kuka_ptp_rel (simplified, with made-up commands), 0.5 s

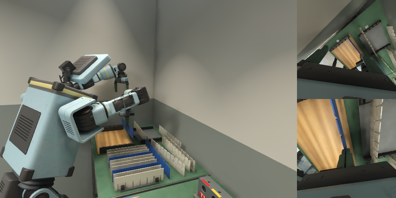R joints 130 19 -111 90 -73 78 8, 511 -84 109, -4 -5 -100, 85 -53 0, 2. L joints 132 -1 -72 30 85 -115 40, 617 88 340, -1 0 -100, 12 -99 0, 110. Torso joints 433. Base. Camera -407 -979 580, 78 59 -20, 61 -79 3

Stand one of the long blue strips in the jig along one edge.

R: PTP_REL {A1 -1.60, A2 -0.57, A3 -0.63, A4 -0.65, A5 -1.22, A6 -1.23, A7 0.10}
R: GRIP(0.0)
